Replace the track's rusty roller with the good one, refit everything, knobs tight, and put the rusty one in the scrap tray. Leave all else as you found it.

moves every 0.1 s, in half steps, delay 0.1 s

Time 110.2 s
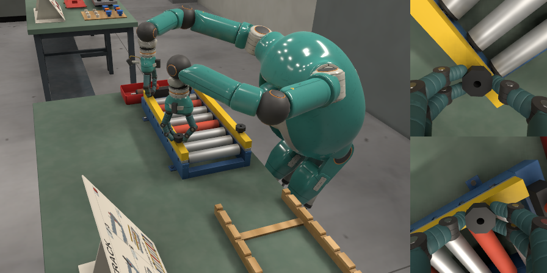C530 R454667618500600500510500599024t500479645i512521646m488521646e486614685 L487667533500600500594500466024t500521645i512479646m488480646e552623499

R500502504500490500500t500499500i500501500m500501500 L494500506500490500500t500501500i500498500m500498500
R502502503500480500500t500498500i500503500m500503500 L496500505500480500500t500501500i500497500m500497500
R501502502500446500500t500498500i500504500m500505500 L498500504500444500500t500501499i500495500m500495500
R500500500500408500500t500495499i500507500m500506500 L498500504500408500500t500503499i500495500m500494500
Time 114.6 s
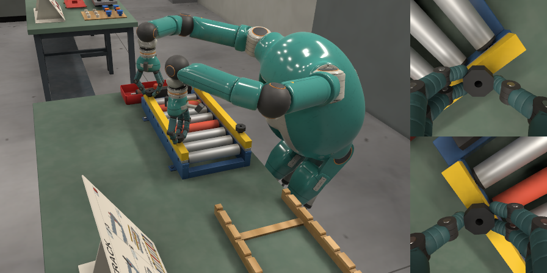C530 R454667619500600500597500476024t500478645i512520646m488520646e485622685 L487668534500600500453500412024t500522644i512480645m488481645e552618499

R503498501500610500500e502492503 L499498503500612500500
R503498501500612500500 L499498503500612500500e497502502
R502498499500612500500 L499498503501612502500
R502498499500612500500e502488499 L498498501501612502500
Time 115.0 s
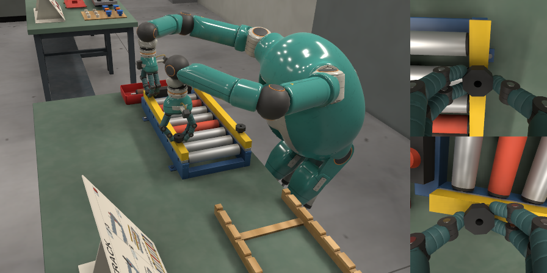C530 R455667619500600500548500412024t500479645i512520646m488520646e485620686 L487668534501600500403501475024t500521644i512479646m488481646e552619499

R502498499500612500500 L498498501500612500500
R502498499500612500500 L498498501500612500500
R500498500500610500500 L498498501501612502500t500473487i500524491m500523491
R500498500501610502500 L497498499503612501500
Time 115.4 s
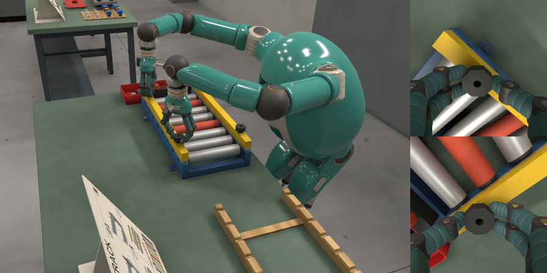C530 R455667619500600500457500410024t500479645i512520646m488520646e485619686 L487668534501600500423501564024t500521644i512479646m488480646e552621500

R500498500501612502500e501488497 L497498499503612501500
R500498500500610500500 L496498500501612502500
R500498500500610500500 L496498500501612502500
R500498500500612500500e501490497 L496498500501612502500
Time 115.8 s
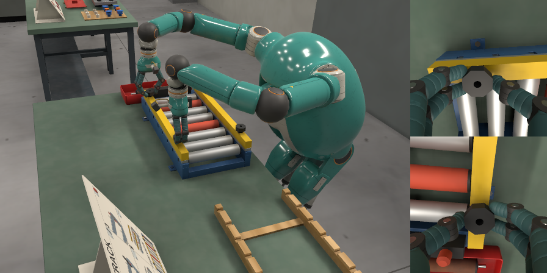C530 R455667619500600500404500471024t500479645i512520646m488520646e486618686 L487668534501600499496501600024t500521644i512479646m488481646e551622500

R498498501500612500500 L494498501503612501500
R498498501500610500500 L494498501503612501500
R498498501500610500500 L494498501503612501500
R498498501500610500500e502488499 L495498503503612501500
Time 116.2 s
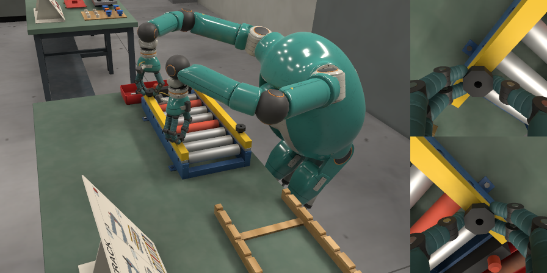C530 R455667618500600500415500552024t500479645i512520646m488520646e486617686 L487668533501600499571500570024t500522645i512480646m488481646e551623499

R499498503500610500500 L495498503503612501500
R499498503500610500500 L496498505503612501500
R499498503500612500500 L496498505503612501500
R499498503500604500500e503488501 L496498505500606500500e498494504
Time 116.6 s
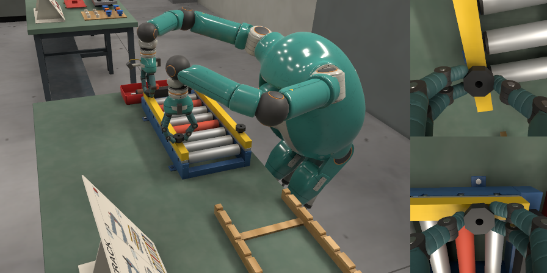C530 R455667618500600500471500596024t500479645i512520646m488520646e486615685 L487668533500600500600500505024t500522645i512480646m488482646e551624499

R499498503500566500500 L496498505500566500500t500470486i500521491m500521491
L496498505500524500500
hold
hold
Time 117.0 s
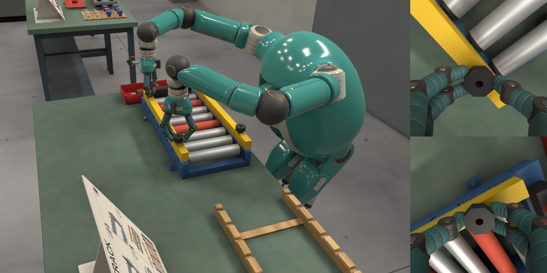C530 R455667618500600500510500599024t500479645i512520646m488520646e486614685 L487668533500600499594500466024t500523645i512481646m488482646e551623499

L498500501
hold
hold
hold
L500500500
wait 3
Rt500529486i500479492m500480492 Lt500471487i500520492m500519492
Rt500515495i500490497m500490497 L498498504t500486495i500510497m500510497
R502498503500496500500t500499500i500500501m500500501 L496498505500498500500t500501500i500500501m500500501
R501498502500490500500t500498500i500501500m500501500 L498498505500492500500t500501500i500498500m500498500
R501500502500480500500t500498500i500503500m500503500 L498498505500480500500t500501500i500497500m500497500
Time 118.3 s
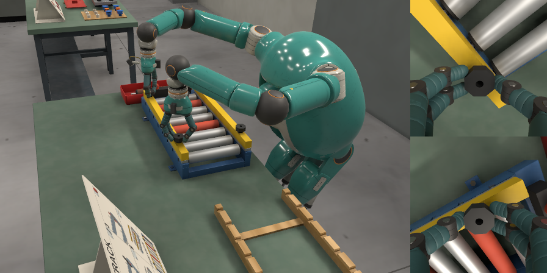C530 R455667618500600500509500600026t500477645i512521646m488520646e486614686 L487668533500600500594500466026t500525645i512480646m488482646e551623499

R501500502500448500500t500498499i500504499m500504499 L499498503500448500500t500502500i500496500m500496500
R500500500500414500500t500496500i500505500m500506500 L499500503500416500500t500504500i500494500m500492500
R500500500500400500500t500496500m500505500 L501500502500400500500t500504499
R500500500500398500500t500496501i500503501e499500498 L500500500500398500500t500503499i500496500m500495500
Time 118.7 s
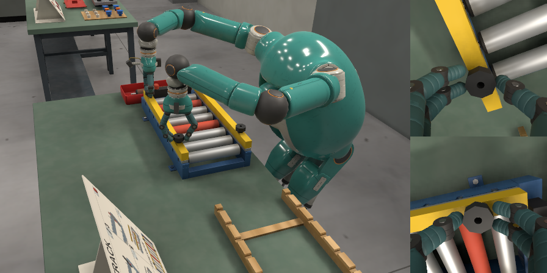C530 R455667619500600500463500593036t500472645i512526646m488526646e486615686 L486668534500600500599500513037t500529646i512475646m488475646e551623500

R500500500500396500500t500498500 L500500500500396500500t500500501
R500500500500398500500 L500500500500396500500t500499500
R500502500502398499500t500501500i500501500 L500500500500396500500t500499500
R500500500500396500500m500501501 L500498500498398501500t500499500
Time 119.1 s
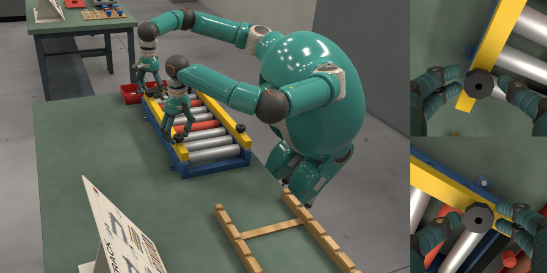C530 R455667619500600500412500548041t500470645i512528647m488528646e486616686 L487668534500600500568500573041t500530646i512472646m488472646e551623500

R500500500499396498500e500500500 L500500500498396501500m500499500
R501500502499398498500 L500500500500396500500
R500500500500398500500 L500500500500398500500
R500502500500396500500 L500502500499396498500
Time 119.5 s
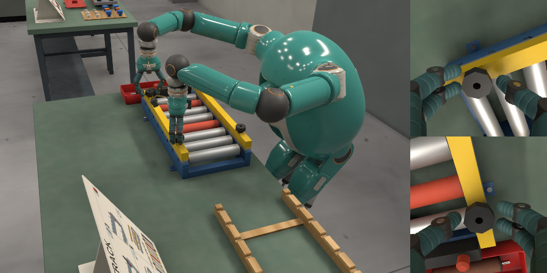C530 R455667619500600500407500464041t500471645i512528647m488529647e486617686 L486667534500600500487500599040t500530645i512472646m488472646e552622500

R499498498500396500500 L500498500500396500500
R500500500500396500500 L500500500500396500500e502488499
R500500500500398500500e499498498 L502500499500396500500
R500498500500398500500 L500500500498396501500
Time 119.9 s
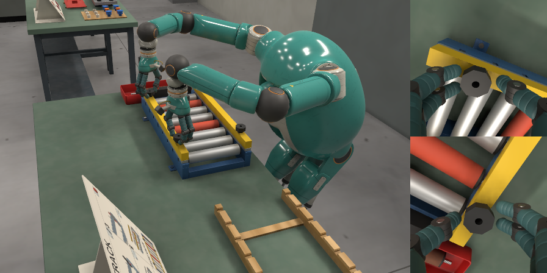C530 R455667618500600500451500413041t500471645i512528647m488529647e485619686 L486668534500600500428500569041t500530645i512472646m488472646e552621500

R500496500500396500500 L500498500498396501500
R500502500500396500500 L500500500499398498500
R498502501500396500500 L500500500500396500500
R500500500500396500500e499502498 L500500500500396500500
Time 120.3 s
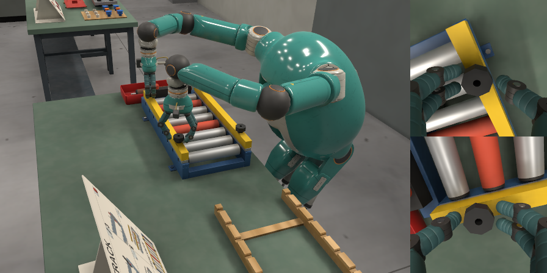C530 R455667619500600500535500406041t500471645i512528647m488529647e485620686 L486667534500600500401500488041t500530645i512472646m488472646e552620500

R500500500500396500500 L500500500500396500500
R500500500500398500500 L500500500500396500500
R500500500500398500500 L500500500500396500500
R500500500500396500500e499502498 L500500500500396500500
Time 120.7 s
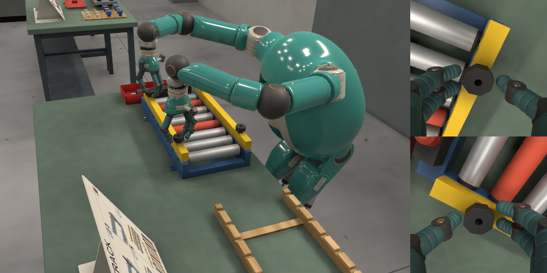C530 R455667619500600500586500450041t500471645i512528647m488529647e485621686 L487668534500600500431500428041t500530645i512472646m488472646e552619499

R500500500500396500500 L500500500500396500500
R500500500500396500500 L500500500500396500500
R500500500500398500500e498500497 L500500500499398498500e502486503
R500500500500404500500 L500500500499404498500
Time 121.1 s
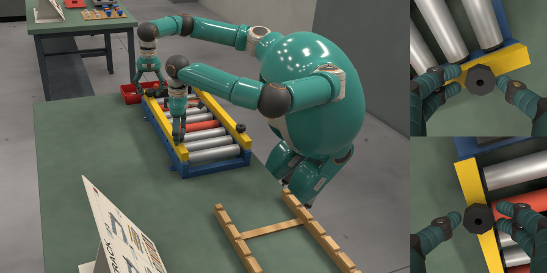C530 R455667619500600500597500525041t500471645i512528647m488529647e485622686 L486667534500600500502500400041t500530645i512472646m488472646e552618499

R500500500500440500500 L500498500500440500500
hold
hold
R500500500500500500500 L500500500500500500500
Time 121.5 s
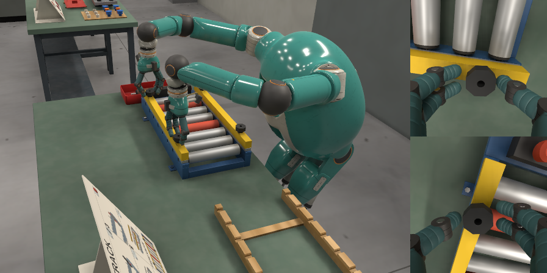C530 R455667619500600500575500566041t500471645i512528647m488529647e485622685 L487667534500600500546500411041t500530645i512472646m488472646e552616500

hold
Rt500504500i500496500m500495500 Lt500496500i500503500m500503500
Rt500512500i500488500m500487500 L500500500500502500500t500488500i500511500m500511500
R500500500500502500500t500512500i500488500m500487500 Lt500488500m500511500
R500500500500504500500t500502499i500499499m500498499 L500500500500504500500t500501499i500510500m500511500
R500500500500504500500t500512494i500493496m500492495 Lt500492496i500503498m500502498
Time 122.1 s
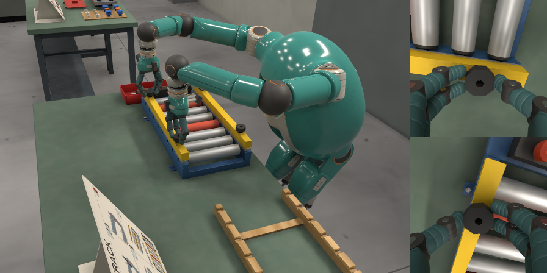C530 R455667618500600500576500565027t500477646i512521647m488521648e485622685 L487667533500600500546500411028t500524646i512479647m488479646e553616500

R500500500500506500500t500524488i500484493m500483492 L498502501500508500500t500479491i500512495m500510495
R501498502500516500500t500530485i500479491m500479491 L500500500500518500500t500474490i500512494m500510495
R501498502500550500500t500528486i500480492 L499498503501550502500t500474489i500515494m500513495
R503498501500586500500t500529486i500478492m500478491e501494502 L498498504501584502500t500473488i500518493m500516494
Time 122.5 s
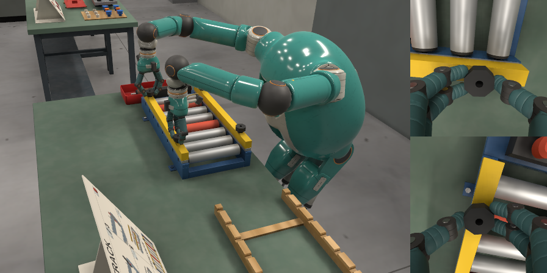C530 R454667618500600500580500560025t500478644i512520646m488520646e485622685 L487668533501600500539500408025t500523645i512480646m488481645e552617500

R503498501500600500500 L498498504501600502500t500471486i500521492m500518493
R503496501500604500500 L498498504500604500500
R503496501500604500500e502488499 L498498504500606500500
R503498501500604500500 L498498504501606502500
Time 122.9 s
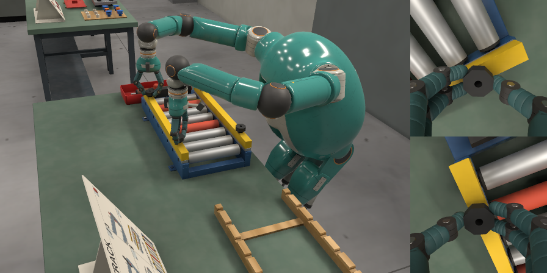C530 R454667619500600500600500495024t500478644i512520646m488520646e485622685 L487668533500600500472500404024t500522645i512480646m488481645e552618499

R503498501500604500500 L499498503501606502500
R503498501500606500500 L499498503500606500500
R502498499500606500500e500494500 L498498504500606500500
R502498499500604500500 L499498503503604501500
